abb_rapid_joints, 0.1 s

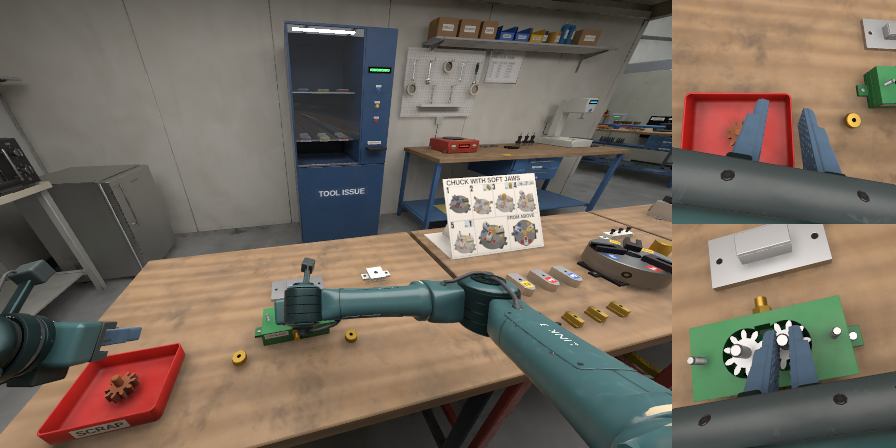R joints 69 20 -86 103 -150 86 83, 521 -22 58, 65 0 -76, 0 -100 0, 11. L joints 72 84 -71 136 -120 60 46, 437 285 166, 65 -14 -75, -21 -98 0, 30. Torso joints 349. Base. Camera 119 -19 505, 87 -18 -46, -21 -98 0
T_ROB_R: MoveAbsJ [68.8,20.0,-85.9,103.3,-150.0,86.1,83.3], vmax, fine, tool0;
T_ROB_R: g_MoveTo 11.0;
T_ROB_L: MoveAbsJ [71.7,84.2,-71.3,135.9,-119.8,60.5,46.5], vmax, fine, tool0;
T_ROB_L: g_MoveTo 30.0;
Set_torso [348.7];
Set_base [0.0,0.0,0.0];

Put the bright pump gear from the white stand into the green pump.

T_ROB_R: MoveAbsJ [68.6,20.0,-86.0,103.1,-150.2,85.9,83.3], vmax, fine, tool0;
T_ROB_R: g_MoveTo 0.0;
T_ROB_L: MoveAbsJ [71.6,84.2,-71.3,135.9,-119.8,60.4,46.4], vmax, fine, tool0;
Set_base [-0.2,0.0,0.0];
